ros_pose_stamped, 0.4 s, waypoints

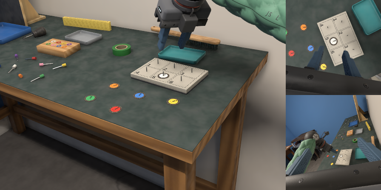R 762 175 341, 44 89 -7, 87 -45 -19, 110. L 826 493 122, 42 14 -90, 8 -99 -12, 44. Camera 133 725 417, 84 -18 -51, -25 -97 -6
right_pose: {position: {x: 0.7615, y: 0.1749, z: 0.3407}, orientation: {x: -0.657, y: -0.324, z: -0.540, w: 0.414}}
right_gripper: {position: 0.1100}
left_pose: {position: {x: 0.8257, y: 0.4930, z: 0.1218}, orientation: {x: -0.974, y: -0.026, z: -0.215, w: 0.065}}
left_gripper: {position: 0.0439}

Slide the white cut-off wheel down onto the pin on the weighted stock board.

finished: true
